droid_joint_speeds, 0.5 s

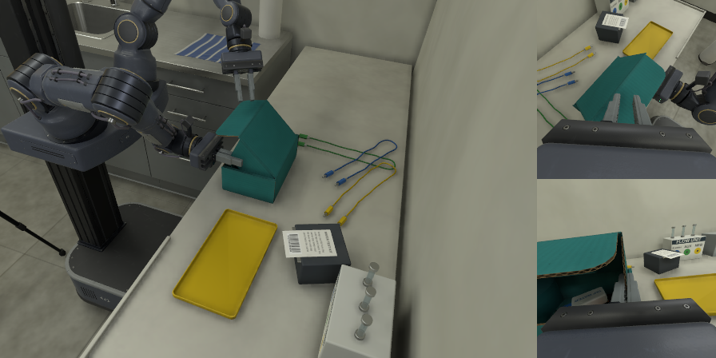R joints 11 72 20 120 -1 -99 142, 549 -102 111, 100 -3 -4, -3 -100 -2, 2. L joints 9 28 28 106 -8 24 136, 513 37 225, 36 -54 -76, -86 -52 -4, 22. Torso joints 587. Base. Camera 838 -819 720, -21 73 -66, 95 32 6

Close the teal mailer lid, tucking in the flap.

[0.00, -0.01, 0.00, 0.01, 0.00, 0.00, 0.00, 0.96, -0.10, 0.49, 0.09, -0.76, -0.11, 0.90, -0.26, 0.11, -0.002, 0.000, 0.000, 0.000]
